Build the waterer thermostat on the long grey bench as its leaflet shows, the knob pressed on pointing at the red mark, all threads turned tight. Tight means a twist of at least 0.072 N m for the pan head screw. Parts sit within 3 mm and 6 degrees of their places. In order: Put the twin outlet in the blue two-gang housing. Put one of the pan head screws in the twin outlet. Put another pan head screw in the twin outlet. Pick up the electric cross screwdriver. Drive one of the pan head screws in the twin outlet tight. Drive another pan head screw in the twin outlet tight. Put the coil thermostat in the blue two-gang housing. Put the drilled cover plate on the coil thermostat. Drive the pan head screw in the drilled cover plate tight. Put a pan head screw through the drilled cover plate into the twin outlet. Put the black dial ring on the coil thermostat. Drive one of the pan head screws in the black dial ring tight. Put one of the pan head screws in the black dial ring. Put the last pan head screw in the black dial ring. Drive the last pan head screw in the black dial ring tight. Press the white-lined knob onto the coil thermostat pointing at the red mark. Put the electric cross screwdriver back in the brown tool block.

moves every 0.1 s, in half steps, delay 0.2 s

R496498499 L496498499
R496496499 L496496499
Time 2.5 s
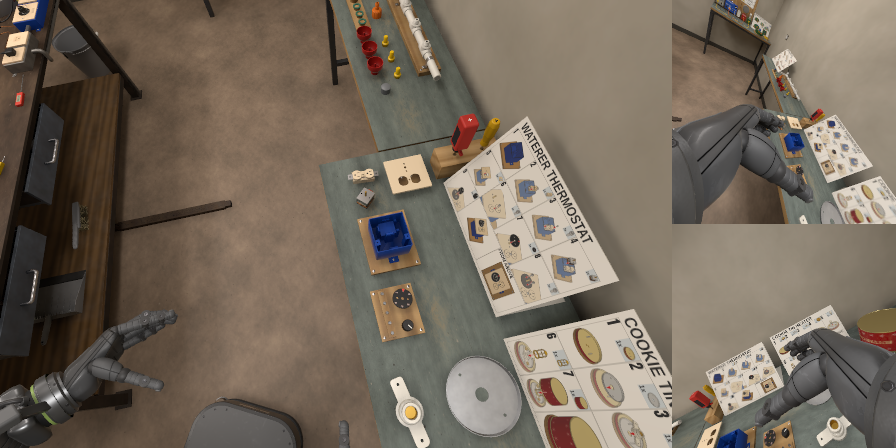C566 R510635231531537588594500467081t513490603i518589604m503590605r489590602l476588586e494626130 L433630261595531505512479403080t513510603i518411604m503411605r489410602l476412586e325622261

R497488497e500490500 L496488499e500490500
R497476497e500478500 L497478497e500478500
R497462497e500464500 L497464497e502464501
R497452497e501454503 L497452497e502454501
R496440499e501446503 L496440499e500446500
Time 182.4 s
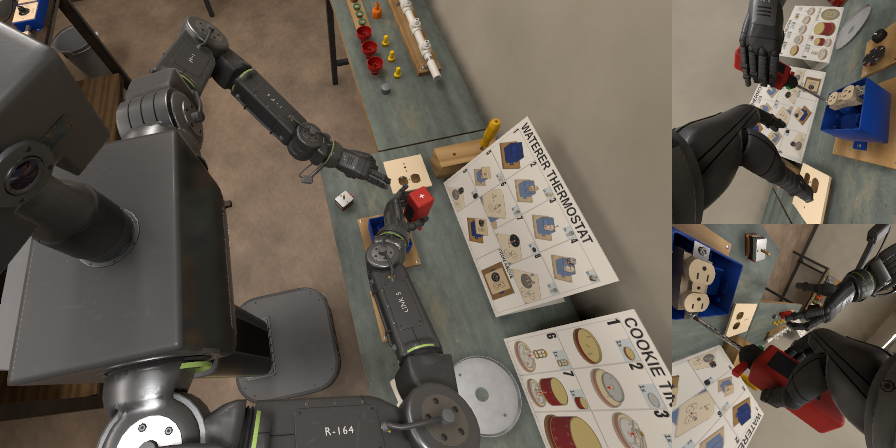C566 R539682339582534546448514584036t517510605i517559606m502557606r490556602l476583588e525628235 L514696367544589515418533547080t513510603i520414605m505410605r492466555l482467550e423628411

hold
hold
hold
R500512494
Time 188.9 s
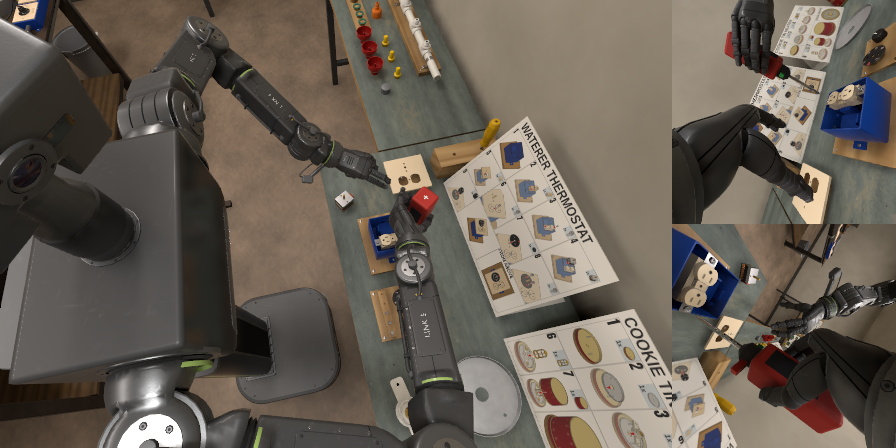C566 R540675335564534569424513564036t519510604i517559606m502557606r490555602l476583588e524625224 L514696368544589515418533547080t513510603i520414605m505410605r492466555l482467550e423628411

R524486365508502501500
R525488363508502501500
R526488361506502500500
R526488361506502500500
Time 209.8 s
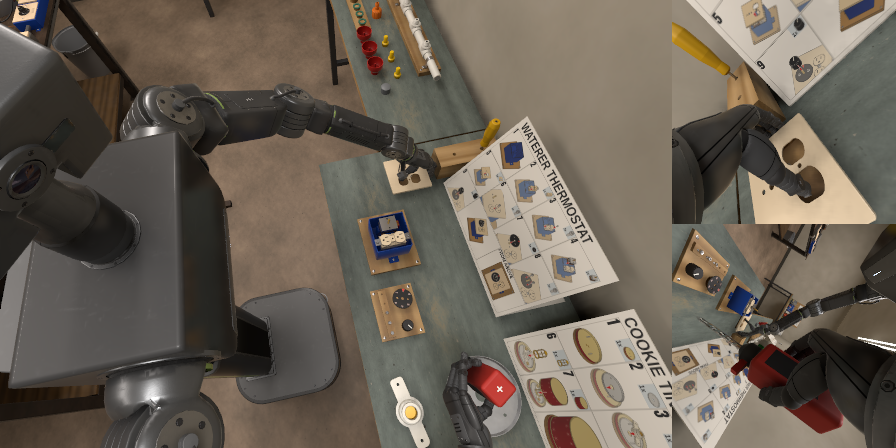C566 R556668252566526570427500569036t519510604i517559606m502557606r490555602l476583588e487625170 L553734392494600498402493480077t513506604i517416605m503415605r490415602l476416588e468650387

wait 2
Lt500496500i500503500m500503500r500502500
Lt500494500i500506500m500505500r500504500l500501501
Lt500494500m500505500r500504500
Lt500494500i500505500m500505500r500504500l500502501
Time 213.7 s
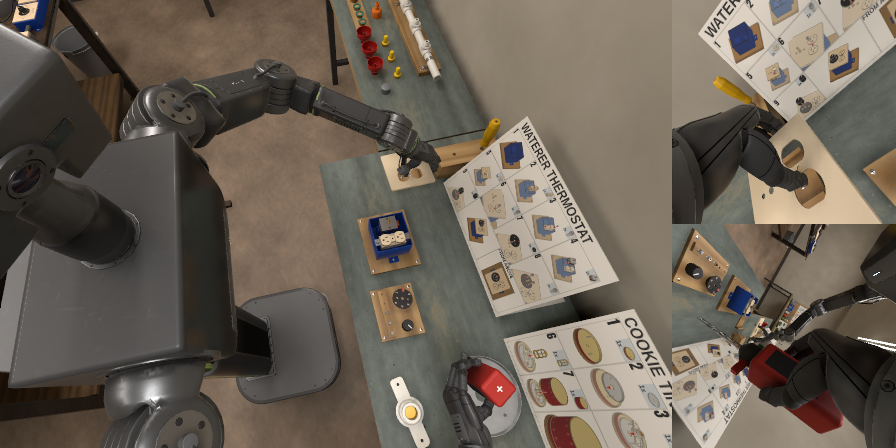C566 R556668252566526570427500568036t519510604i517559606m502557606r490555602l476583588e487625170 L549709380494600499402494480062t513497604i517422605m503422605r489422602l476417588e459643398

L468496404e507518483
L466498403
L466498403
L468498404
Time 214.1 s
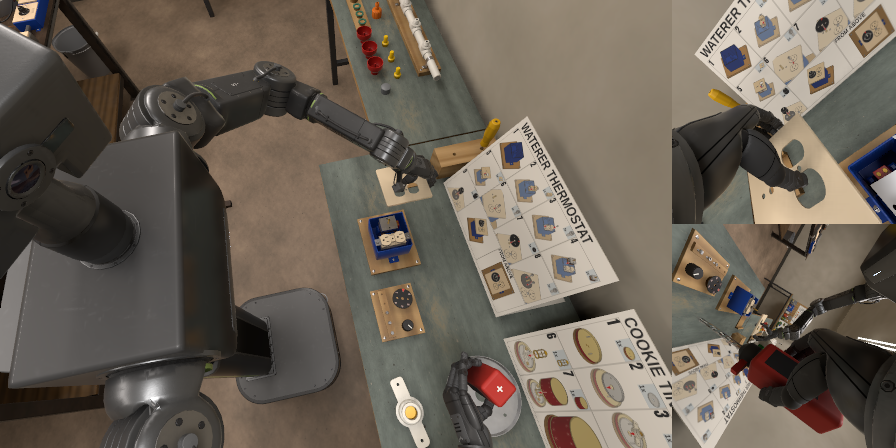C566 R556668252566526570427500568036t519510604i517559606m502557606r490555602l476583588e487625170 L545706366494600499402494480062t513497604i517422605m503422605r489422602l476417588e459645397

L468498404
L470500411
L471500419
L479498441
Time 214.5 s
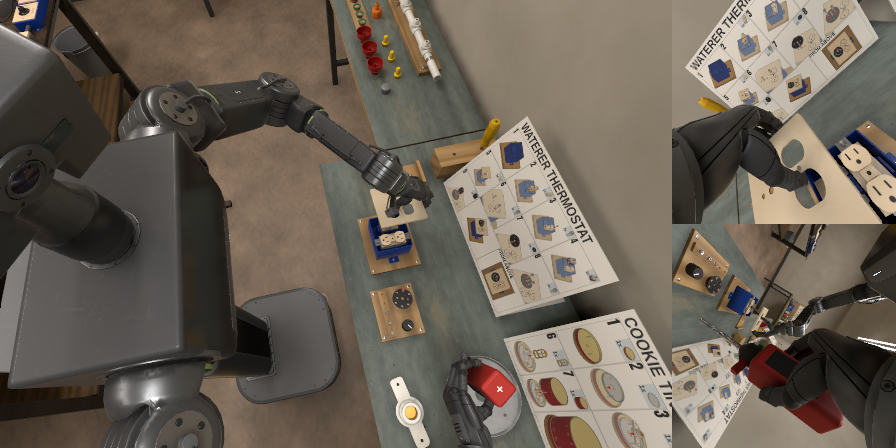C566 R556668252566526570427500569036t519510604i517559606m502557606r490555602l476583588e487625170 L540706350494600499402494480062t513497604i517422605m503422605r489422602l476417588e460649393

L484498459
L490498478
L493500489
hold
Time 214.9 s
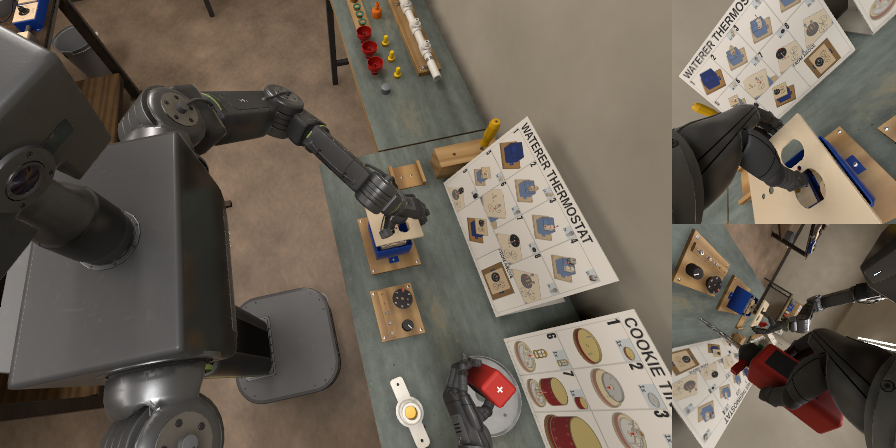C566 R556668252566526570427500569036t519510604i517559606m502557606r490555602l476583588e487625170 L537706339494600499402494480062t513497604i517422605m503422605r489422602l476417588e461653389

hold
hold
L497500501502500501500
L496504501
L496508499504500501500
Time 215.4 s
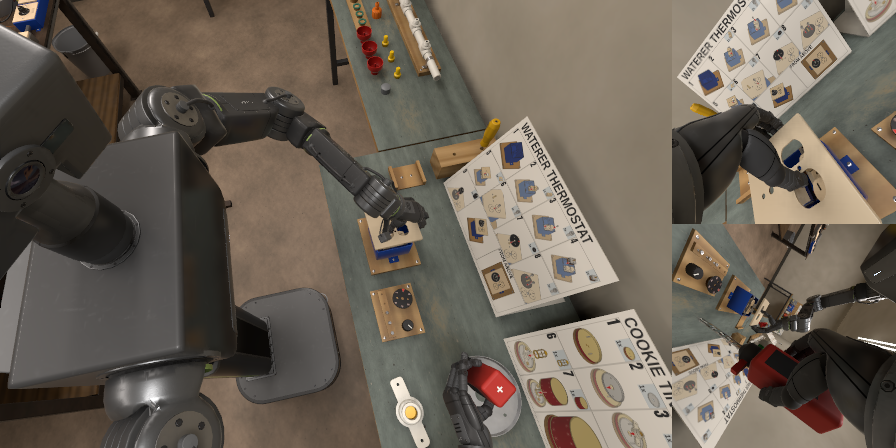C566 R556668252566526570427500569036t519510604i517559606m502557606r490555602l476583588e487625170 L536706338494600499402494480062t513497604i517422605m503422605r489422602l476417588e462654388

L496514499
L496514499504502501500
L496514499504502501500e508500496
L496510499
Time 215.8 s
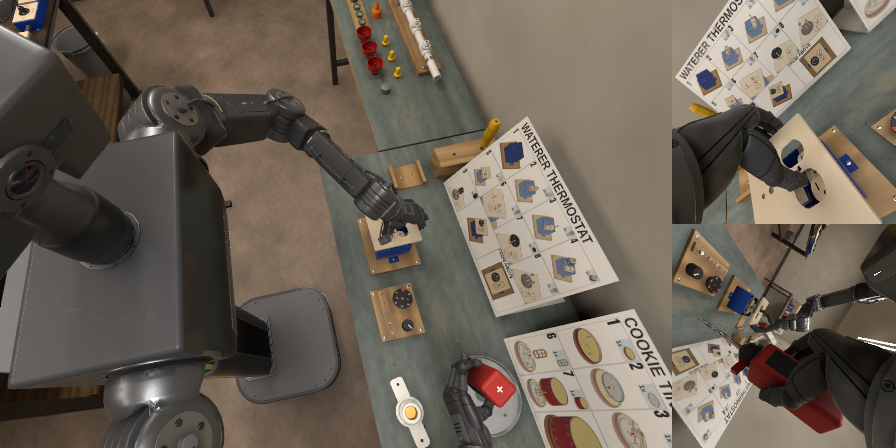C566 R556668252566526570427500569036t519510604i517559606m502557606r490555602l476583588e487625170 L536708338493600500402493480062t513497604i517422605m503422605r489422602l476417588e462654387

L496508501503500499500
L496504501
hold
hold
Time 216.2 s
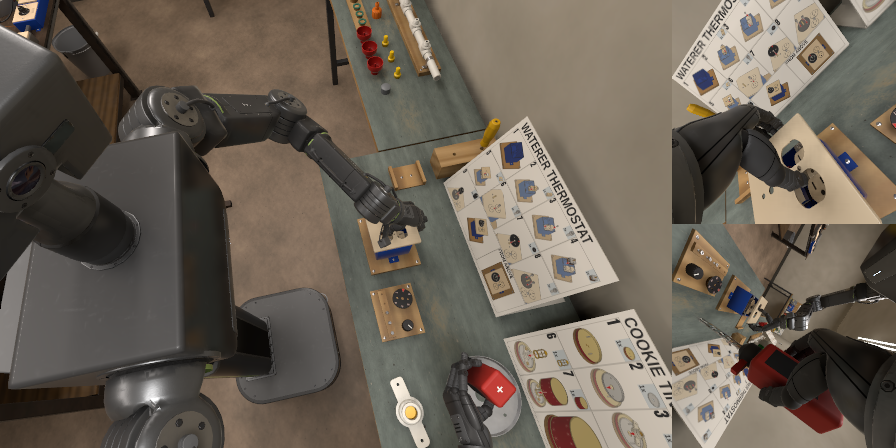C566 R556668252566526570427500569036t519510604i517559606m502557606r490555602l476583588e487625170 L536710337493600502402493481062t513497604i517422605m503422605r489422602l476417588e463655386

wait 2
L497502503502500501500
L499506504
L499510504
L497512503
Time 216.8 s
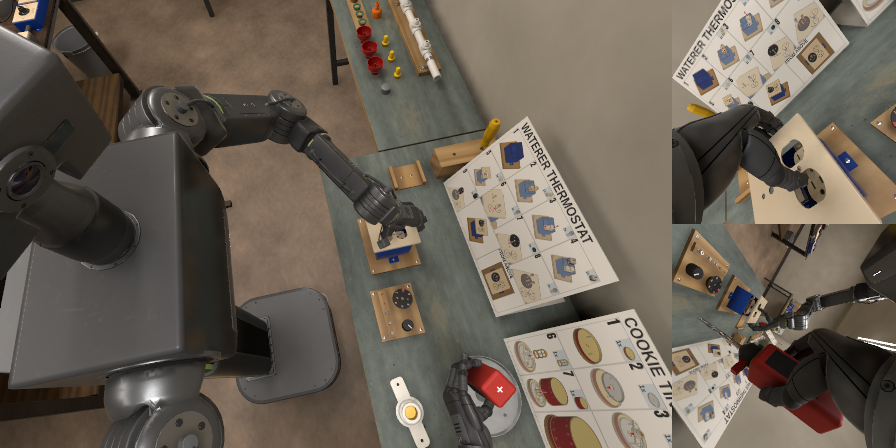C566 R556668252566526570427500569036t519510604i517559606m502557606r490555602l476583588e487625170 L536710337493600503402494481062t513497604i517422605m503422605r489422602l476417588e463655386

L497512503
L497512501
L497510501
L497508501
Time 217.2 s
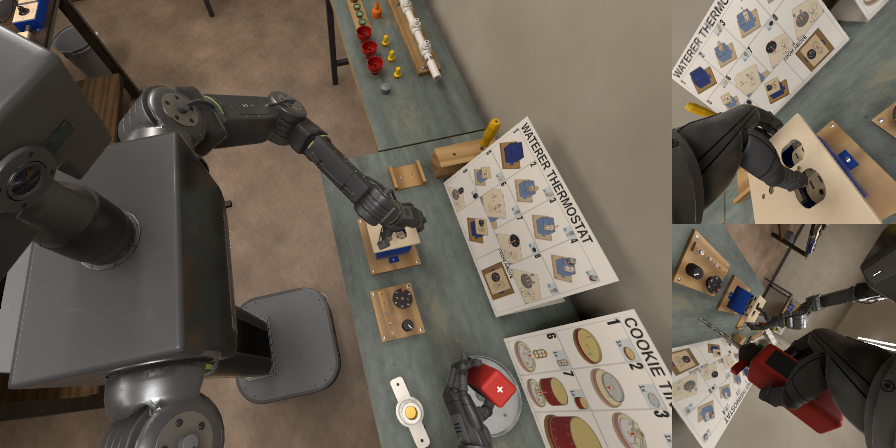C566 R556668252566526570427500569036t519510604i517559606m502557606r490555602l476583588e487625170 L536713338493600503402493481062t513497604i517422605m503422605r489422602l476417588e462655386

hold
L497502501
hold
hold
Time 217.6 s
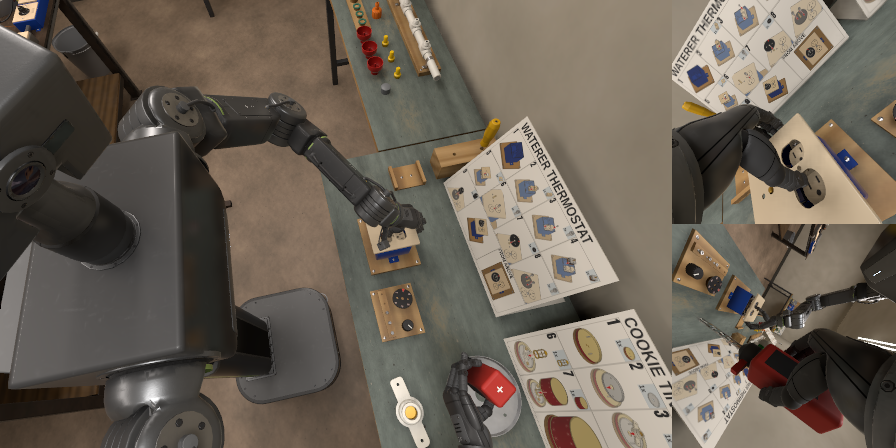C566 R556668252566526570427500569036t519510604i517559606m502557606r490555602l476583588e487625170 L536714338493600503402493481062t513497604i517422605m503422605r489422602l476417588e462656385

hold
L497502501498500506500
L497504501498500512500
L499508502497500516500
L499508502497500516500
L499510502495500517500
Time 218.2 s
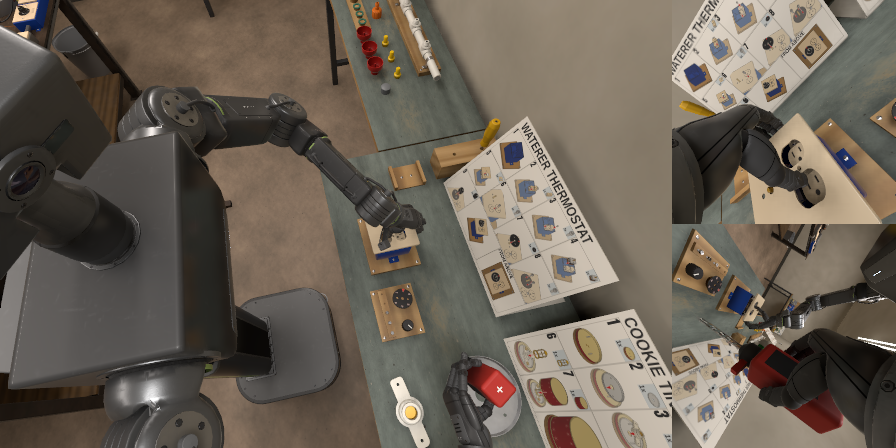C566 R556668252566526570427500569036t519510604i517559606m502557606r490555602l476583588e487625170 L536715338490599503402491481062t513497604i517422605m503422605r489422602l476417588e463656385

L497508501495500515500
L497508501496500513500
L497506501496500511500
hold
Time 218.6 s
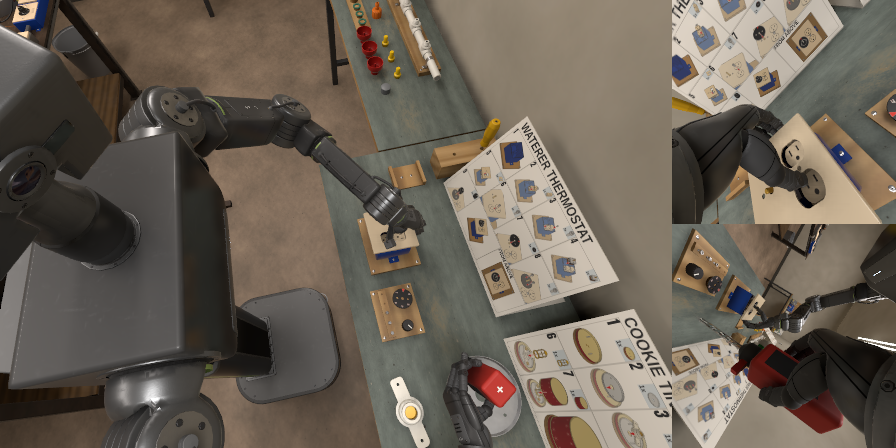C566 R556668252566526570427500569036t519510604i517559606m502557606r490555602l476583588e487625170 L536716338481598501404481481062t513497604i517422605m503422605r489422602l476417588e465655384

hold
L497500501
hold
hold
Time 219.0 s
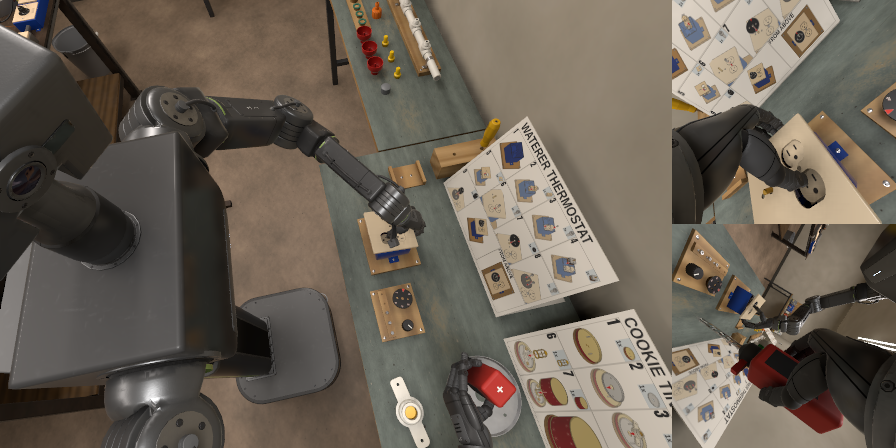C566 R556668252566526570427500569036t519510604i517559606m502557606r490555602l476583588e487625170 L535717338476597499405476481062t513497604i517422605m503422605r489422602l476417588e466655383

Lt500488500i500506500m500503500r500502500l500499500
Lt500496500i500502500m500501500r500501500
Lt500501500i500499500m500499500r500499500
Lt500501500i500499500m500499500r500499500
Lt500502500i500498500m500498500r500498500l500498499
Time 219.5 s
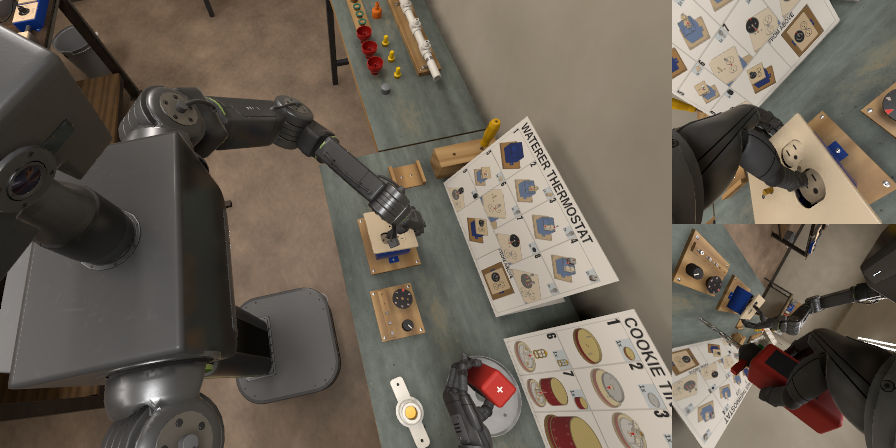C566 R556668252566526570427500569036t519510604i517559606m502557606r490555602l476583588e487625170 L535717338476597499405476481063t513497604i517422605m503422605r489422602l476417588e466655383

Lt500502500i500498500m500497500r500497500l500497498
Lt500503500i500497500m500497500r500496500
Lm500498500
Lm500501500r500499500l499499500
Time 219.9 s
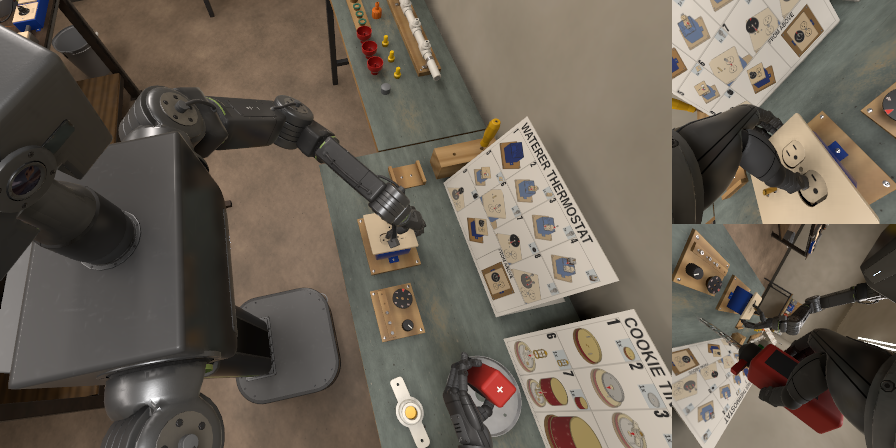C566 R556668252566526570427500569036t519510604i517559606m502557606r490555602l476583588e487625170 L535717338476597499405476481068t513500604i517419605m503419605r489419602l477416588e466655383

Lt500501500m500501500r500501500l499500500
L497498501i500501500l500501500
L497494501
L497488501
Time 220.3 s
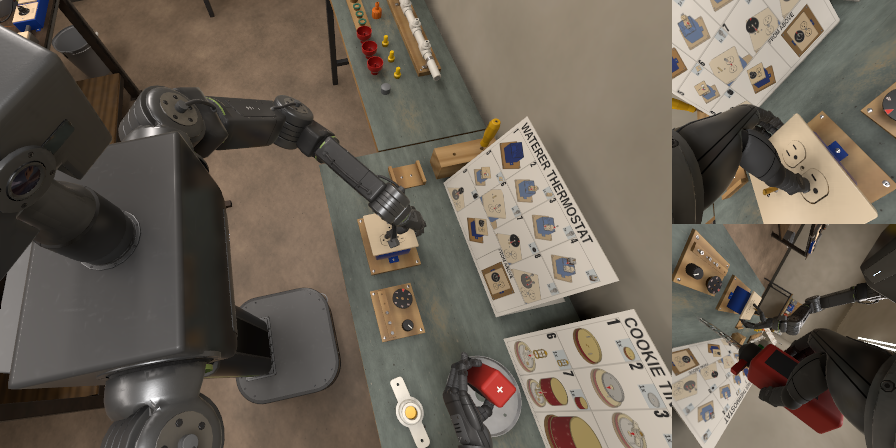C566 R556668252566526570427500569036t519510604i517559606m502557606r490555602l476583588e487625170 L535717338476597499405476481072t513503604i518417605m503418605r489417602l476416588e466655383

L497480501l500502501
L497472501
L497458501e516474516
L497448501e522462524
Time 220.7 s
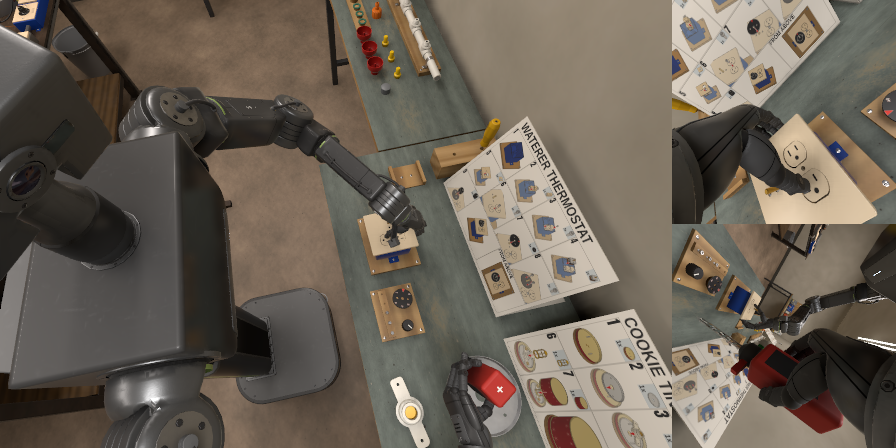C566 R556668252566526570427500569036t519510604i517559606m502557606r490555602l476583588e487625170 L536716338476597499405476481072t513503604i518418605m503418605r489418602l477418588e466655383

L497448503e522460522
L497460503e518468516
L497474501e514478509
hold
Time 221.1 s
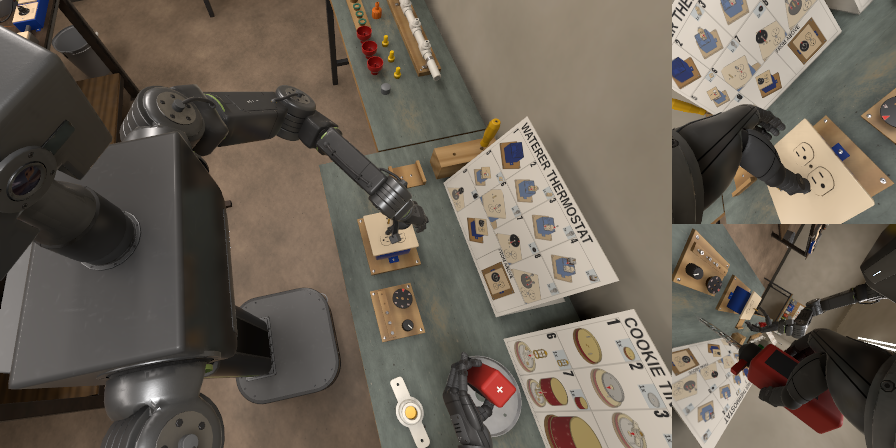C566 R556668252566526570427500569036t519510604i517559606m502557606r490555602l476583588e487625170 L535709338476597499405477481072t513503604i518418605m503418605r489418602l477420589e469650386

hold
hold
hold
hold
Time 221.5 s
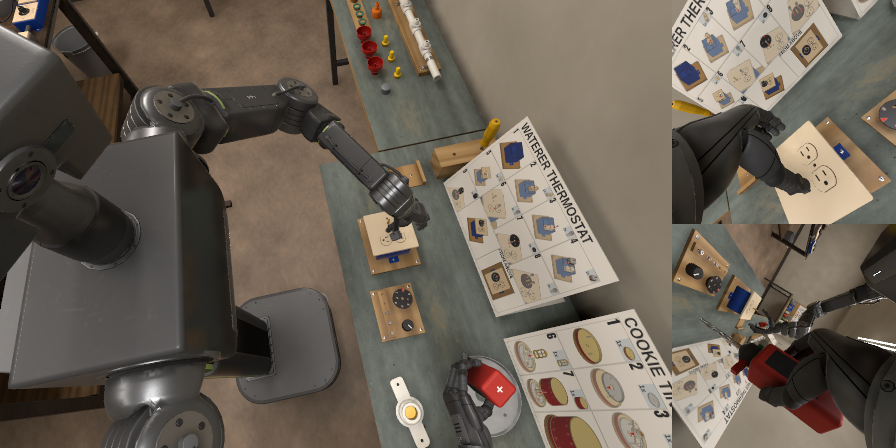C566 R556668252566526570427500569036t519510604i517559606m502557606r490555602l476583588e487625170 L535706337476597499405476481072t513503604i518418605m503418605r489418602l477420589e470648388

hold
Lm500501500
Lt500502500i499498500m500512498r500507500l501501501
Lt500504500i497495500m500534485r500529494l502515503
Lt500506499i496494499m501540470r501545474l505539494
Lt500506499i496495499m502531461r502540461l506547472
Lr501520461l503531460
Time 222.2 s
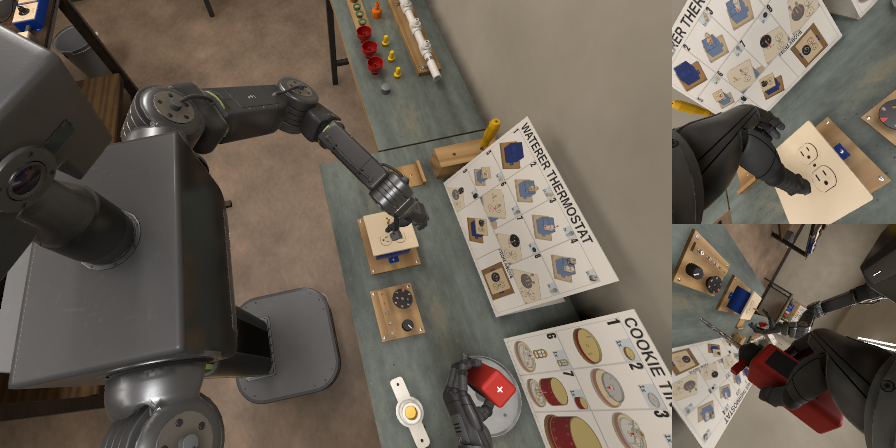C566 R556668252566526570427500569036t519510604i517559606m502557606r490555602l476583588e487625170 L536706338476597499405476481068t513505604i516416605m503432602r489427602l477423591e470648388

Lr501504477l501511469
Lm500501495r500500491l499499485
Lr500500498l500499496
L496500501501504498500t500494502i500505502m500500499r500500499l501499497
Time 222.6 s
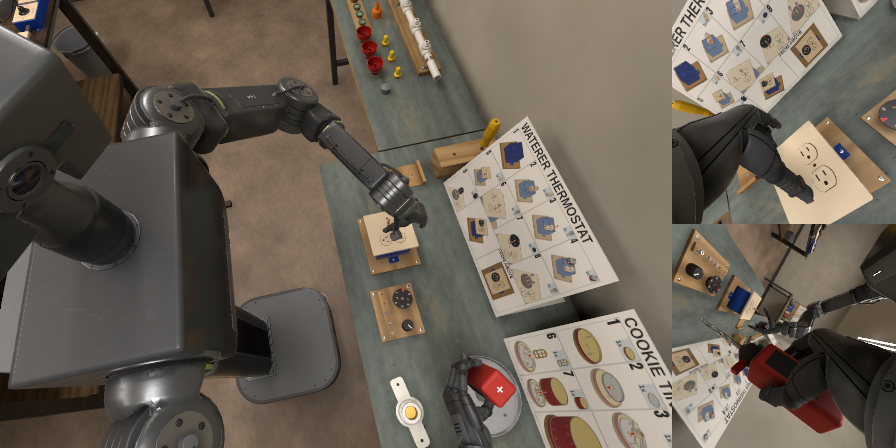C566 R556668252566526570427500569036t519510604i517559606m502557606r490555602l476583588e487625170 L536706337476597499405476481061t513511603i513411604m505463564r491466559l482468556e470648388

L495498496499508497500t500490500i500510499
L494498487498516493500t500489497i500511497
L490498478497526489500t500488490i500511491l500500499
L489500469497534484500t500489487i500511488
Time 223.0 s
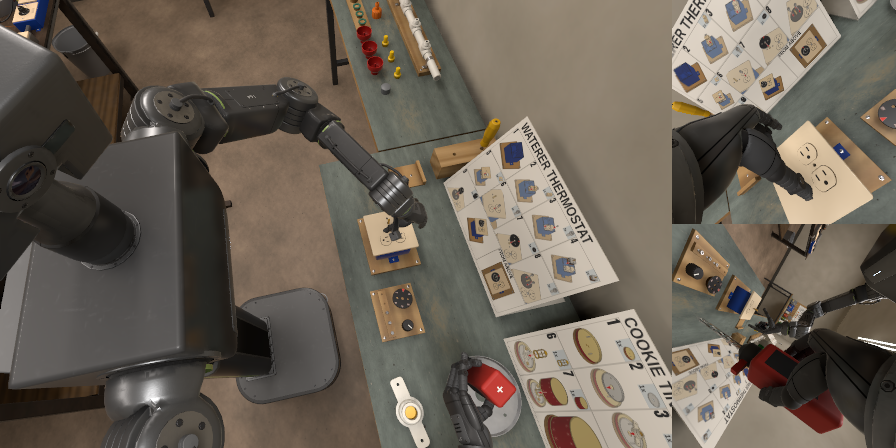C566 R556668252566526570427500569036t519510604i517559606m502557606r490555602l476583588e487625170 L535706337476597500404477483054t513506604i513416605m505463562r491466556l482467551e470648388

L486500464495540482500t500490489i500510490
L485500462495542482500t501489494i501510495
L485498462493544481500t501489498i501509499
L485498462493544481500t501488500i501511500
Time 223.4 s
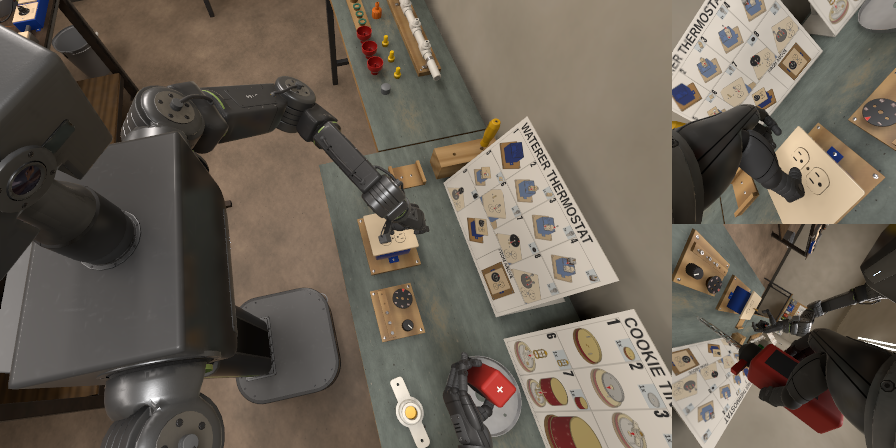C566 R556668252566526570427500569036t519510604i517559606m502557606r490555602l476583588e487625170 L534706333483599501401483499031t513491593i513432593m505463562r491466556l482467550e468648389

L485498462494544479500t500499499i501502499r500500499
L485498462494544479500t499504500i500502500
L485498462494546479500t500501500i500502500
L485500462495546482500t500499500
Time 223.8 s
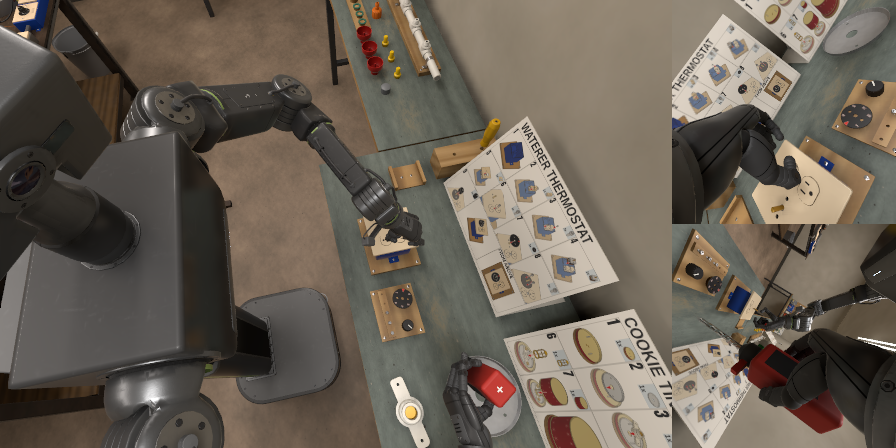C566 R556668252566526570427500569036t519510604i517559606m502557606r490555602l476583588e487625170 L533706327494600501403494523014t514480591i514442592m505463562r491466556l482467550e466648390

L487500462495544482500t501496500
L487500462493544481500t501495500
L487500462493544481500t500497499i500503499
L486502464493544481500t500499500i500501500e511486506
